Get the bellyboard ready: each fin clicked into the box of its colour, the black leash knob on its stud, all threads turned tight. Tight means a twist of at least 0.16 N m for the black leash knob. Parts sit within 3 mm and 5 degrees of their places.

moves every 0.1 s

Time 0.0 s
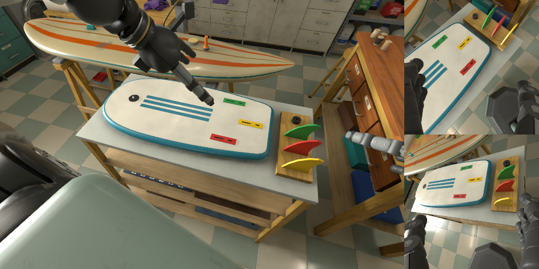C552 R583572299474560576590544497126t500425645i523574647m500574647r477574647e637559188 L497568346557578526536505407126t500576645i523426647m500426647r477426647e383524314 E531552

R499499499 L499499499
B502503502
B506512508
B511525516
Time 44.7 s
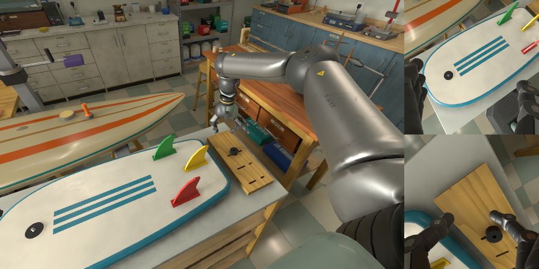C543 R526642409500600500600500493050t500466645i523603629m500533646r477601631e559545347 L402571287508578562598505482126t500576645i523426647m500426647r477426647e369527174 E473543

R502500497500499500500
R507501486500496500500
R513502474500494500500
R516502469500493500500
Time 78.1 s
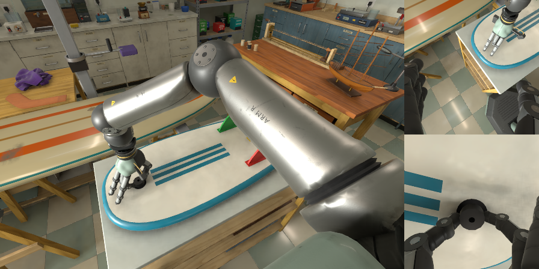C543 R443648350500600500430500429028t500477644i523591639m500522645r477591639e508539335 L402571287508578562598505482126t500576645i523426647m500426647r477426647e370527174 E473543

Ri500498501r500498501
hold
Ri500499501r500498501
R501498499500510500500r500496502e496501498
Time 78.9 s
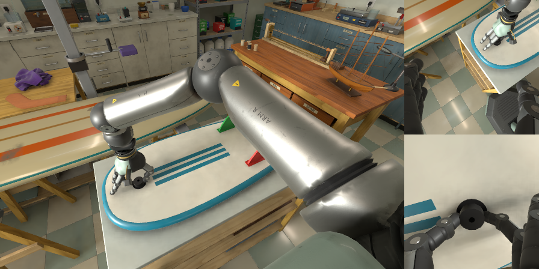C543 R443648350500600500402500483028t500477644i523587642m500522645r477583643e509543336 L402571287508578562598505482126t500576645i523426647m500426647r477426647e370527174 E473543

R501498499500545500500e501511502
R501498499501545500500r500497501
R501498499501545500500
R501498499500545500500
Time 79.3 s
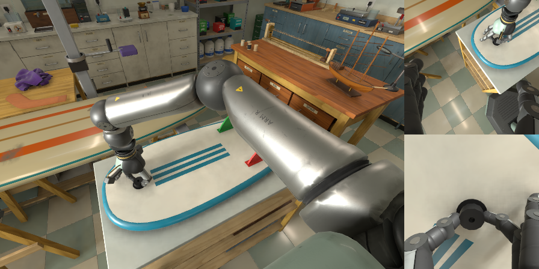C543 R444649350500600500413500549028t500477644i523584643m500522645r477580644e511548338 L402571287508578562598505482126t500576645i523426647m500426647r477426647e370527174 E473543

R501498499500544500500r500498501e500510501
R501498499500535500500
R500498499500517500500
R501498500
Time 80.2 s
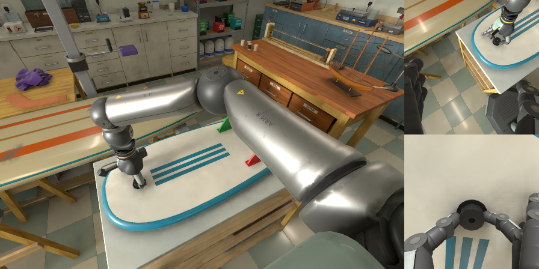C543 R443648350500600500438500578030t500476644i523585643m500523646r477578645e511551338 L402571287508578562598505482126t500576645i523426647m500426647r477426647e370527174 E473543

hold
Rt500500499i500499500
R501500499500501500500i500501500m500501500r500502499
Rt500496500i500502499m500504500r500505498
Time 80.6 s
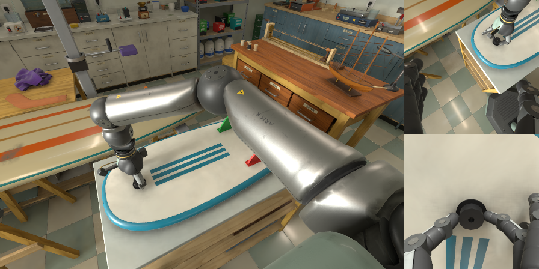C543 R443648350500600500439500579033t500473644i523584643m500525646r477578645e511551338 L402571287508578562598505482126t500576645i523426647m500426647r477426647e370527174 E473543

Rt500496500i500501500m500505500
Rt500496500i500502499m500503500
Rt500498500i500507495r500508495
R502492500t500497500i500510493m500503500r500512493e498493498
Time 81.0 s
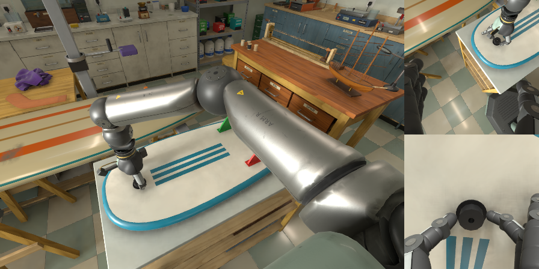C543 R443648350500600500439500579041t500470644i523587641m500528646r477584642e511552338 L402571287508578562598505482126t500576645i523426647m500426647r477426647e370527174 E473543

R502480500t500493501i500507495m500507501r500515490e500480499
R504471497501499501500t500490501i500511492m500510501r500511492e504475500
R507468495502498502500t500488500i500508493m500511500r500507494
R513467490504495505500t500491500i500507494m500509500r500504496
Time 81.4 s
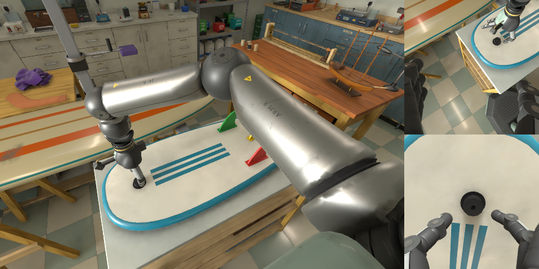C543 R445637349499600502438498578059t500461645i523598633m500538647r477598633e515542339 L402571287508578562598505482126t500576645i523426647m500426647r477426647e370527174 E473543

R520465484507491508500i500505496r500504496
R526464481509489510500r500503498
R527463479510489510500m500501500r500505496
R526463478511488510500e542477503
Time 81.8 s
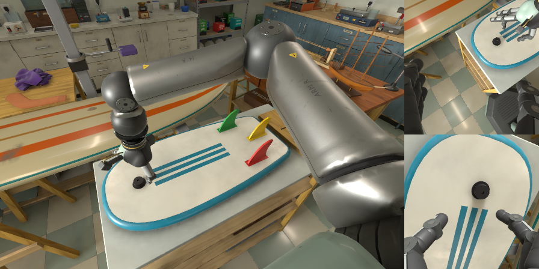C543 R453621342484598514429478567069t500456645i523603629m500543647r477600632e534532343 L402571287508578562598505482126t500576645i523426647m500426647r477426647e370527174 E473543

R525465478511488509500e538477499
R520473483509491507500
R510487492504496503500
R503497499
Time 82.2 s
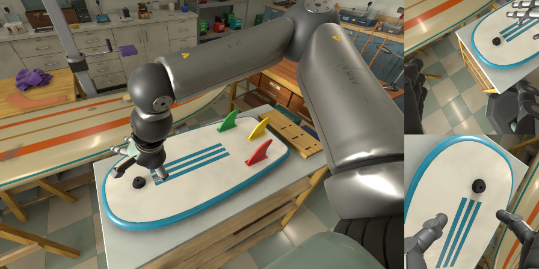C543 R460610335471593524424463553069t500456645i523603629m500543647r477601630e547525343 L402571287508578562598505482126t500576645i523426647m500426647r477426647e369527174 E473543

hold
hold
hold
hold
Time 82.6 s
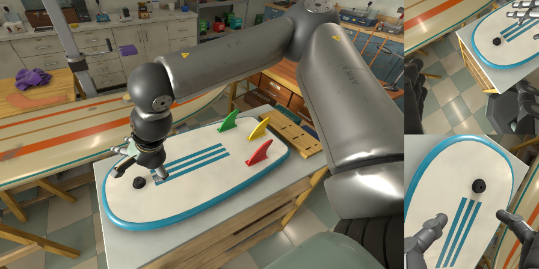C543 R461611335472593524424463553069t500456645i523603629m500543647r477601630e547525343 L402571287508578562598505482126t500576645i523426647m500426647r477426647e370527174 E473543

R503500498
R502500499
hold
hold
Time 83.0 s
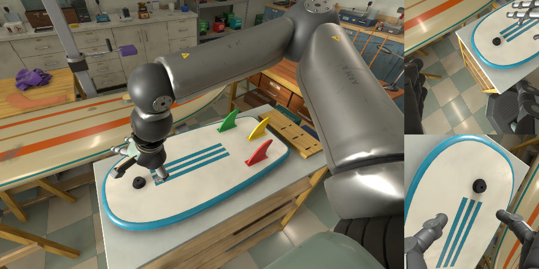C543 R461611335472593524424463553069t500456645i523603629m500543647r477601630e547525343 L402571287508578562598505482126t500576645i523426647m500426647r477426647e370527174 E473543

hold
hold
hold
hold
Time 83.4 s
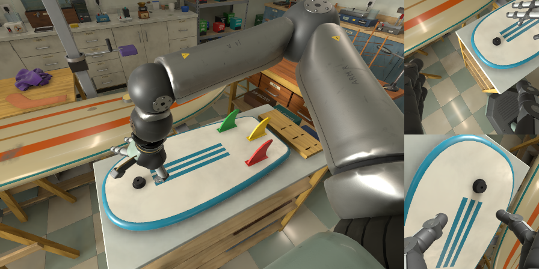C543 R461611335472593524424463553069t500456645i523603629m500543647r477601630e547525343 L402571287508578562598505482126t500576645i523426647m500426647r477426647e370527174 E473543

hold
hold
hold
hold
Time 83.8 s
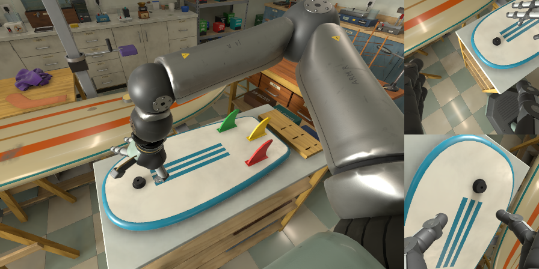C543 R461611335472593524424463553069t500456645i523603629m500543647r477601630e547525343 L402571287508578562598505482126t500576645i523426647m500426647r477426647e370527174 E473543

done
